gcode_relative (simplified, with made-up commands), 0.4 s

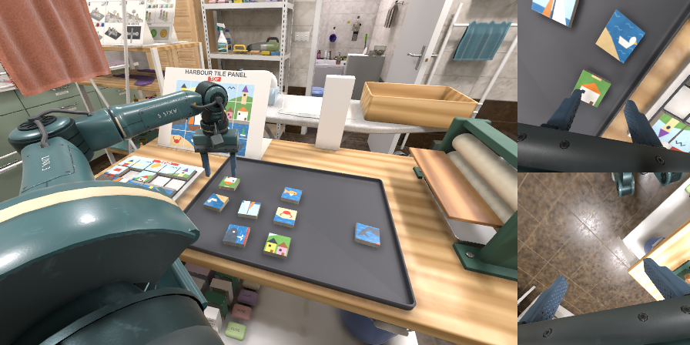R 380 -338 1098, 0 0 -100, 0 100 0, 110. L 349 525 851, 0 -1 -100, -74 67 -1, 62. Base. Head 49 34. Camera 88 66 1196, 55 62 -56, 75 -66 0

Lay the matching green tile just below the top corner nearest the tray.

T2 G91 G1 X12.7 Y-13.8 Z-6.3 A0.4 B0.0 C-12.9 S62.1
